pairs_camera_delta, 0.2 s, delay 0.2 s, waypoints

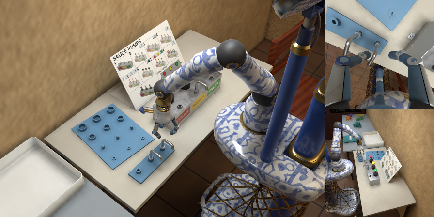R 5 98 1603, 1 69 73, 65 -56 52, 50, tips 0 -33 147, 28 16 146, -29 17 146. Base. Camera 2153, -1 -69 -72

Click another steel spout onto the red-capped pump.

position x=-4 y=+8 z=+3 rotation rx=-0.4 ry=-0.3 rz=+0.3 grip=+1 thumb thumb_x=+0 thumb_y=+1 thumb_z=+0 index index_x=+0 index_y=+0 index_z=+0 middle middle_x=-1 middle_y=+1 middle_z=+0 | base forward=+0 left=+0 turn_left=+0.1
